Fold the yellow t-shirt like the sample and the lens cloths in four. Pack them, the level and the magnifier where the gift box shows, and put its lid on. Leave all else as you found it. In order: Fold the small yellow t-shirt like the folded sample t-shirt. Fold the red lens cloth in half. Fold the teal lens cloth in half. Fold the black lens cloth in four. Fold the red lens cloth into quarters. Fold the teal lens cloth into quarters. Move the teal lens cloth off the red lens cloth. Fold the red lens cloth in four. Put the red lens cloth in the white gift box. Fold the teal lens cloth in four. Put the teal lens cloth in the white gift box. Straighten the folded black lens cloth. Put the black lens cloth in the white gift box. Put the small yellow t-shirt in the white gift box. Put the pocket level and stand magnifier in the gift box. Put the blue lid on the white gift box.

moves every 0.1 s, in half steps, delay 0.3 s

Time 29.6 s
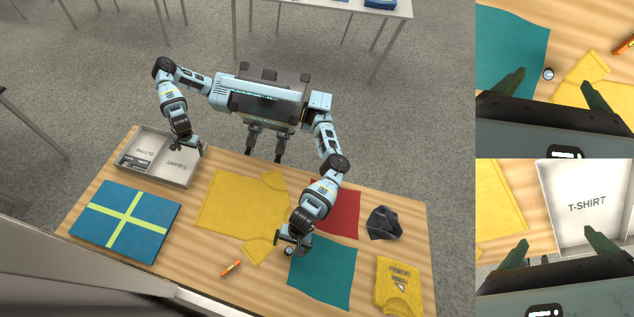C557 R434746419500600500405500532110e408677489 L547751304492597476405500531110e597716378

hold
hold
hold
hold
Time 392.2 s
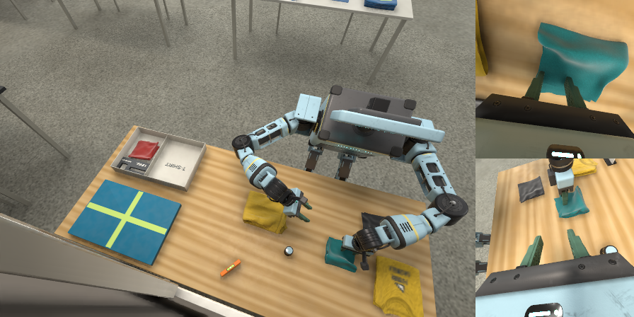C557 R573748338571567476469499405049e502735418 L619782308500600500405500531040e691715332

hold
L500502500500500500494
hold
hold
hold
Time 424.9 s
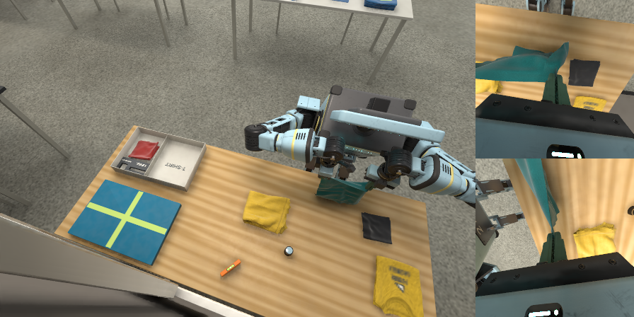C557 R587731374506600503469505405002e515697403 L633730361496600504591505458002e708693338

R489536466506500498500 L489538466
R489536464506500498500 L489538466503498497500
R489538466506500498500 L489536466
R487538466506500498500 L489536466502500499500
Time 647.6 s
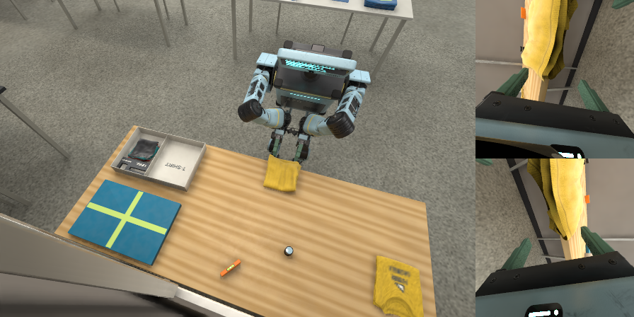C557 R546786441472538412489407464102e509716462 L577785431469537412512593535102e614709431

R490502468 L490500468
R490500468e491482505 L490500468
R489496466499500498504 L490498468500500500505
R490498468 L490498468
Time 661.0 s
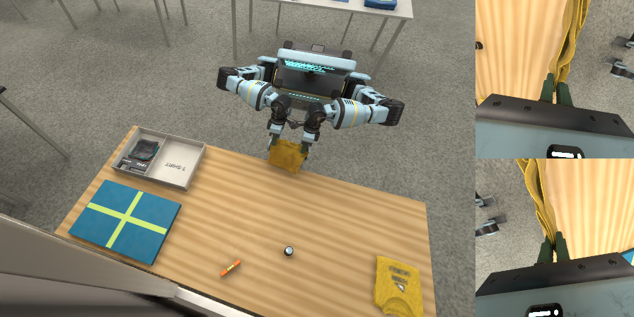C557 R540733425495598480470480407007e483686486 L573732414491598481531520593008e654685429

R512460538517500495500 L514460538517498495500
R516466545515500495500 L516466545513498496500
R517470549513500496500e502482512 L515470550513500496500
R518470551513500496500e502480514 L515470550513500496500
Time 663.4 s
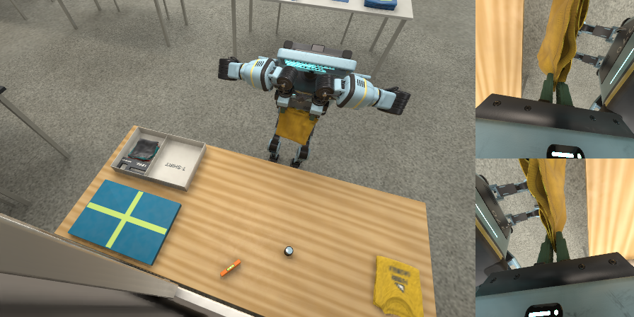C557 R550713456506599512469514406007e484678491 L583712446503599513531486594008e657677434

hold
hold
hold
hold
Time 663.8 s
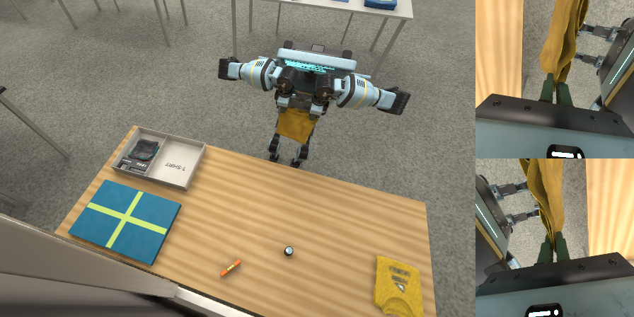C557 R550713456506599512469514406007e484678491 L583712446503599513531486594008e657677434

hold
hold
hold
hold
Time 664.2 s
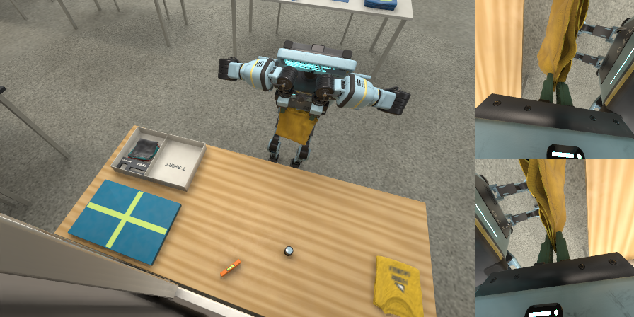C557 R550713456506599512469514406007e484678491 L583712446503599513531486594008e657677434

hold
hold
B501498500
B502495500
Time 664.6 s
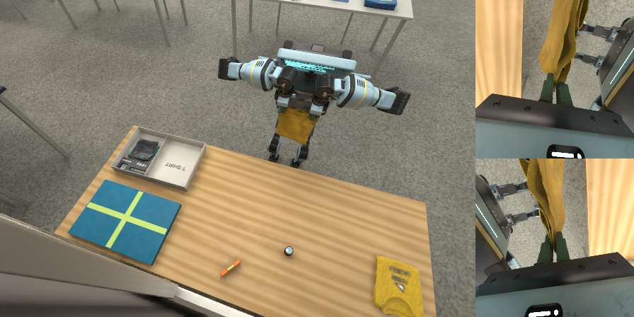C557 R550713456506599512469514406007e484678491 L583712446503599513531486594008e657677434

B502492500
B503490500
B504488500
B505485500
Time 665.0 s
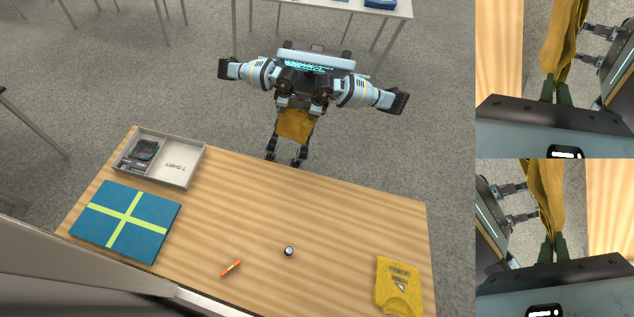C557 R549713456506599512469514406007e483678491 L582712445503599513531486594008e656677434

B506483500
B507481500
B507479500
B507477500
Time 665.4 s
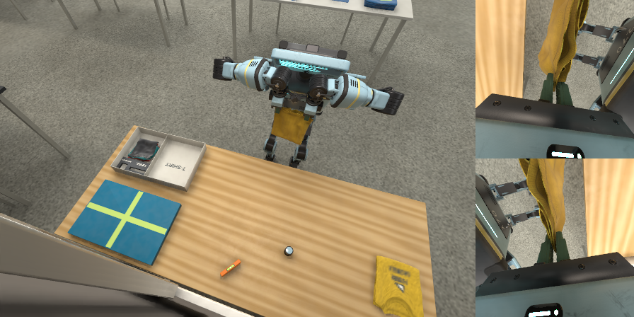C557 R543713456506599512469514406007e478678491 L576712445503599513531486594008e650677434

B508475500
B509473500
B510472500
B510470500
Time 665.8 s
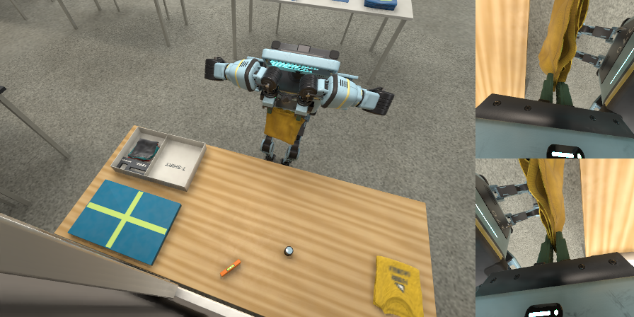C557 R533713456506599512469514406007e468678491 L566712445503599513531486594008e641677434

B511468500
B511466500
B511466500
B512464500
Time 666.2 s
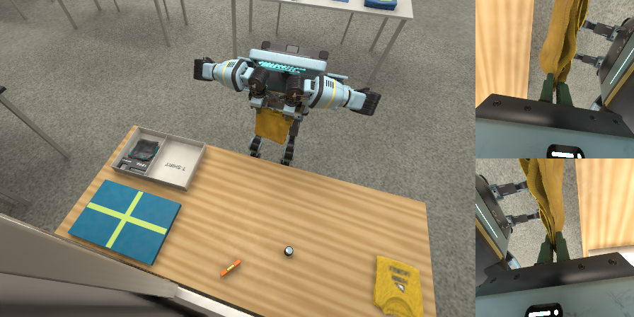C557 R519713456506599512469514406007e455678490 L552712445503599514531486594008e628677434

B513463500
B513462500
B512462500
B513461500
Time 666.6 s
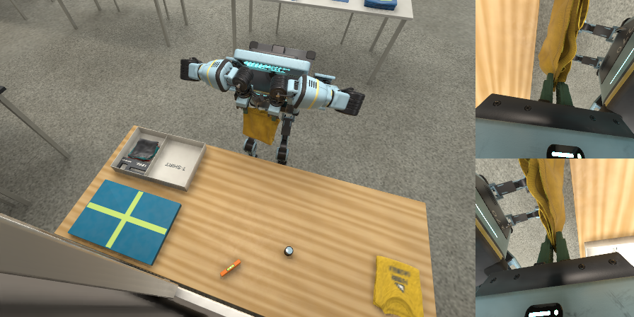C557 R501713456506599512469514406007e435678490 L534712445503599513531486594008e607677433

B513461500
B513461500
B513461499
B513460499
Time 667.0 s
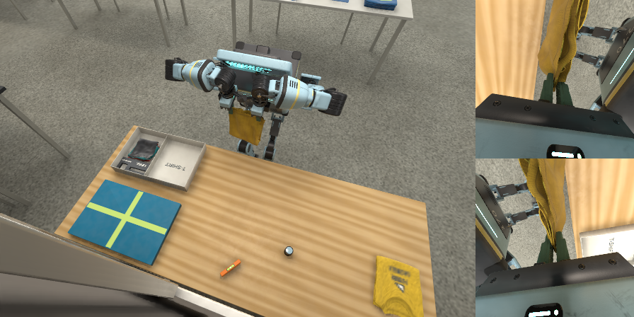C557 R485713456506599512469514406007e421678490 L518712445503599513531486594008e594677433

B513460500
B513461500
B513462500
B513462500
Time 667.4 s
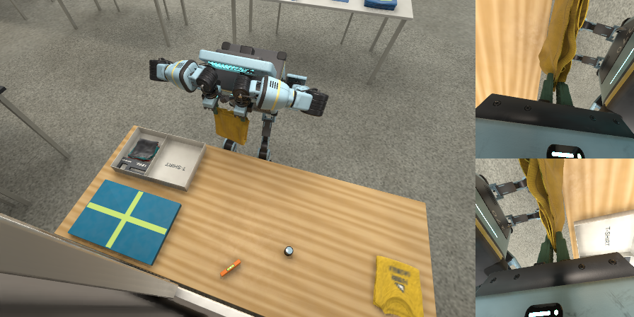C557 R464713455506599512469514406007e398678490 L497712444503599513531486594008e570677433

B513462500
B513463500
B512464500
B511465500
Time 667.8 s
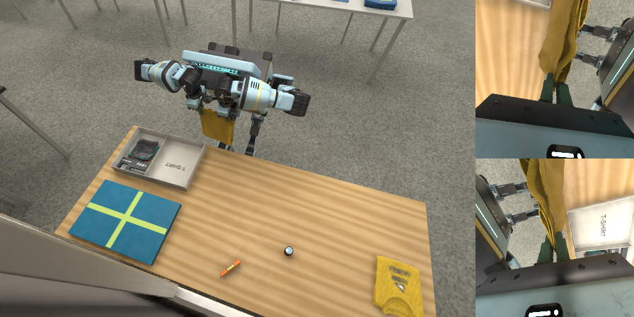C557 R446713455506599512469514406007e380678490 L479712444503599513531486594008e553677433

B511467500
B511469500
B510470500
B509471500
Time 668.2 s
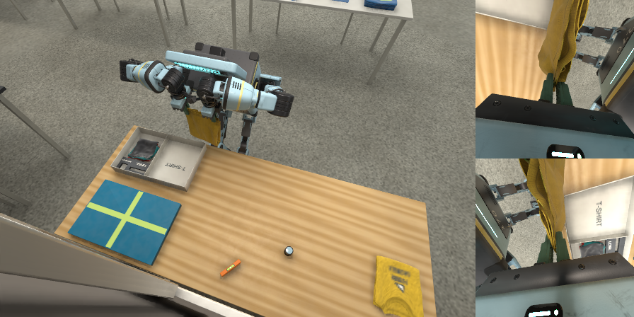C557 R432713455506599512469514406007e368678489 L465712444503599513531486594008e540677432

B509473500
B509475500
B508477500
B507480500
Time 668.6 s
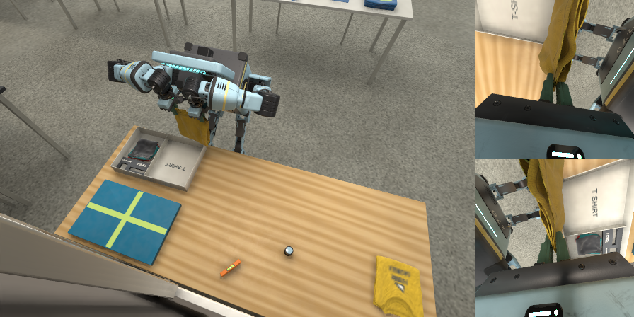C557 R418713455506599512469514406007e354678489 L451712444503599513531486594008e526677432

B506482500
B505483500
B505485500
B504488500
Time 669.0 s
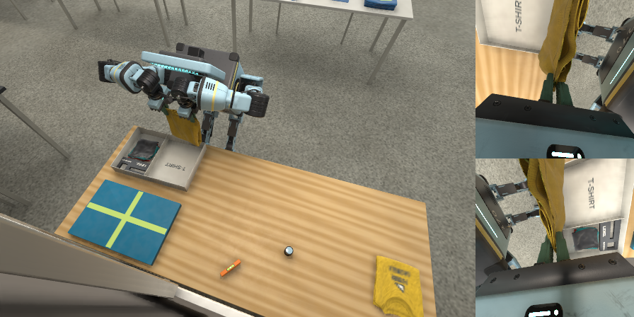C557 R408713454506599512469514406007e343678489 L441712443503599513531486594008e515677432

B503491500
B502493500
B502495500
hold
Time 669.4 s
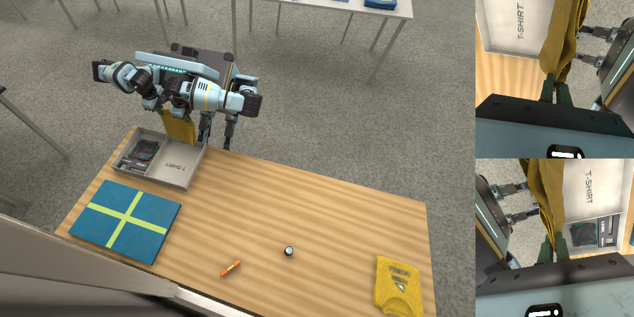C557 R401713454506599512469514406007e336678489 L434712443503599513531486594008e508677432

hold
hold
hold
hold
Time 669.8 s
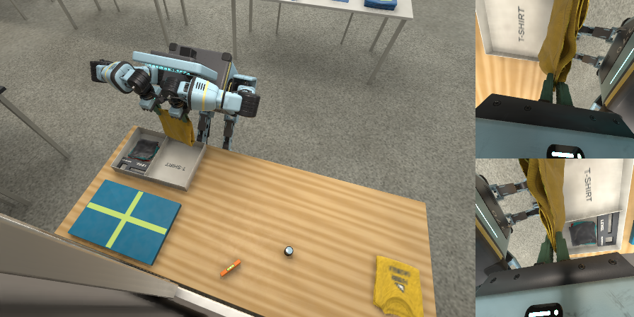C557 R399713454506599512469514406007e334678489 L432712443503599513531486594008e506676432

hold
R500502500 L500502500
R501508504 L501508504
R502518506 L502518506
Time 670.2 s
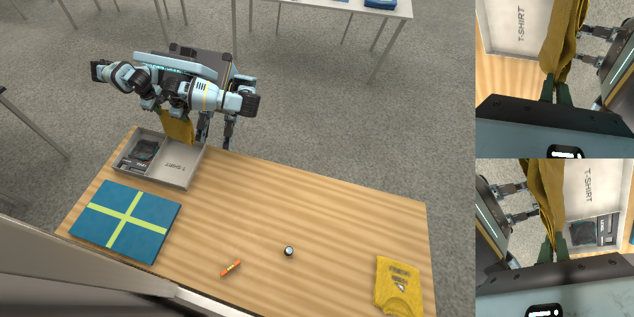C557 R400713454506599512469514406007e334678489 L433712443503599513531486594008e506677432

R502530508 L503530510
R503540510 L505538511
R503542510502500499500 L505542509
R502544508 L504544507502500499500e506514492
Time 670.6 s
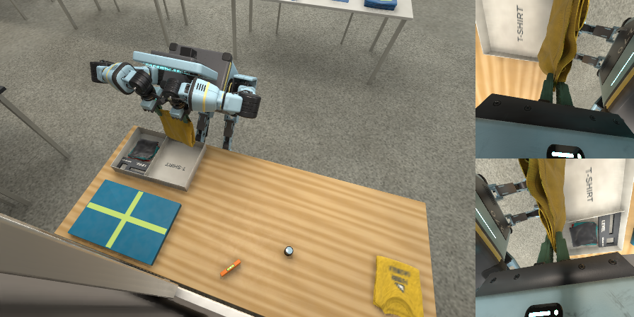C557 R400717456506599512469514406007e333680489 L433716445503599513531486594008e507678431

R504544505504500499500 L502544506504500499500e504514492
R501544504e492516496 L501544504504500499500
R501544502501500497500e492516496 L501544502504500499500
R500542500504500499500e492518494 L501542502504500501500
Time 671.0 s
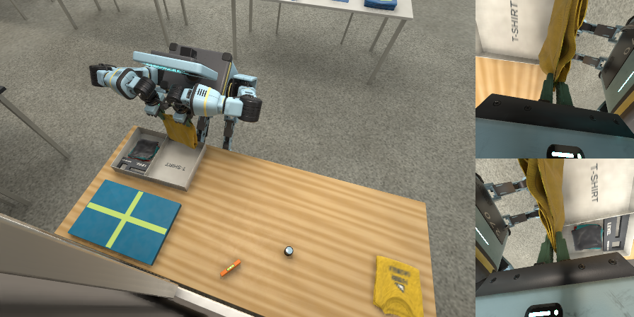C557 R400725457506599513469515406007e331683488 L434724446503599514531485594008e508681429

R497538490506500498500 L498538492506500498500
R493532479506500498500 L493534479506500498500
R491530471508500498500 L491530471508500498500
R490528468508500498500 L490526469508500498500
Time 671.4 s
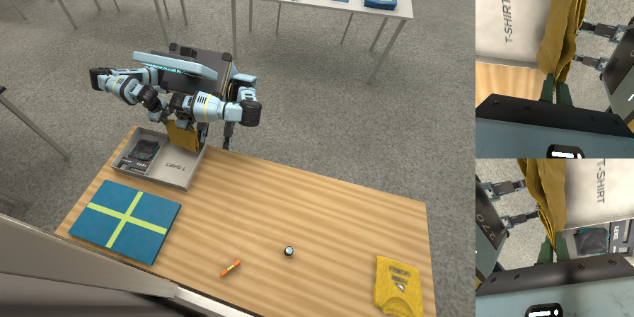C557 R400735457507598516469518407007e329687486 L434734447504598517531482593008e508685427

R490526468508500498500 L490524468508500498500
R490524468508500498500 L489524466508500498500
R489522466508500498500 L489524466508500498500
R489524466508500498500e508516485 L488524468508500498500e481518493
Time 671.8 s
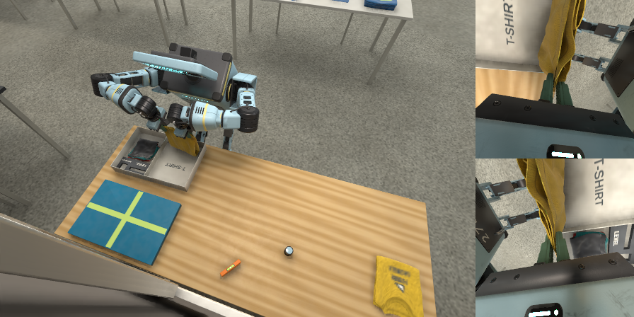C557 R399741451509597522470523408007e329692483 L432740440506597523530477592008e506691424

R489524466508500498500e508514487 L488526468508500498500e481518493
R488524468508500498500 L490526468508500498500e481520493
R488526468506500498500 L490526468506500498500e481522493
R490528468506500498500 L490526468506500498500e482518495
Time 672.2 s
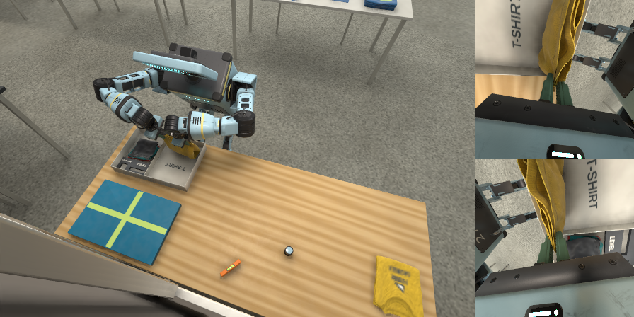C557 R396747443511595529470531410007e332698478 L429746432508595530530469590008e502697422

R490526468506500498500 L490526468506500498500e477520494
R490526468508500498500 L490526469508500498500
R490528468508500498500 L490528469508500498500
R490530469506500498500 L490530469506500498500
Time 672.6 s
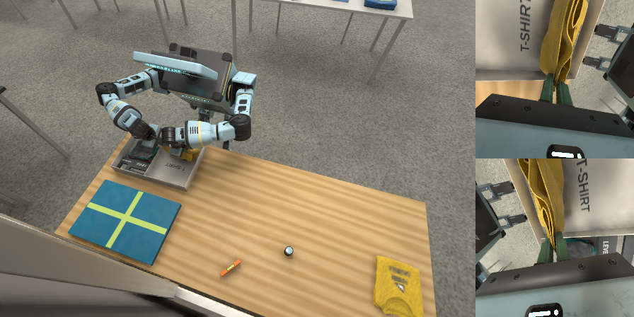C557 R394752437512594533471535411007e333701475 L427751425509594534529465589008e498700421

R491528471505500496500 L491530471506500498500
R491530471506500498500 L492530473506500498500
R490532469506500498500 L491530471506500498500
R490530469506500498500 L490530469505500496500
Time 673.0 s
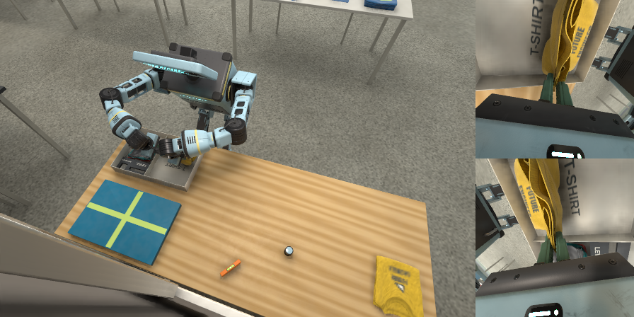C557 R392758430514591538472540413007e337706471 L425757419511591539529460587008e493706420

R489530472506500498500 L491532471505500496500
R492532473506500498500 L490532474506500498500
R492534473506500498500 L492532473506500498500
R492534473506500498500 L492534473506500498500
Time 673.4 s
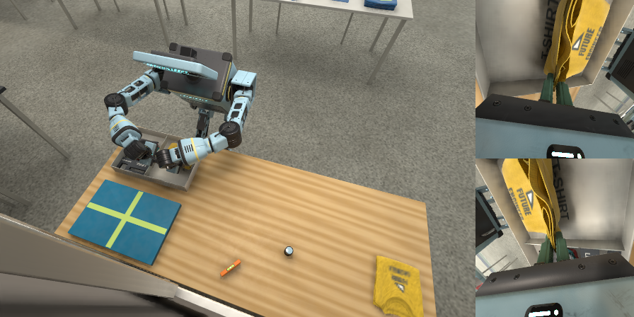C557 R389765423516589542472545415007e341712467 L423764412513589543528455585008e487712420

R492534473 L492534473504500499500
R492534475502500499500 L490534476502500499500
R493526479e526512490 L494526481
R494520487e518506492 L496520487e476506505
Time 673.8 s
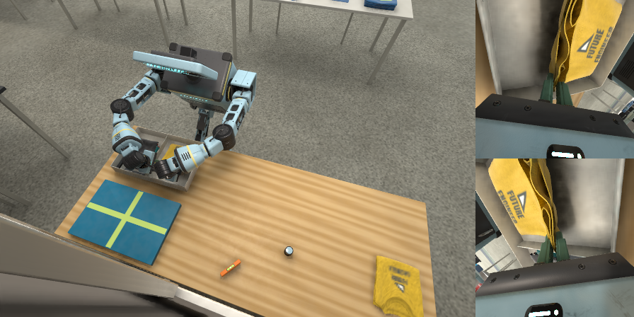C557 R387772417517587546473550417007e348718464 L421771406514587547527451583008e479718421

R498510492 L498510492
hold
hold
hold
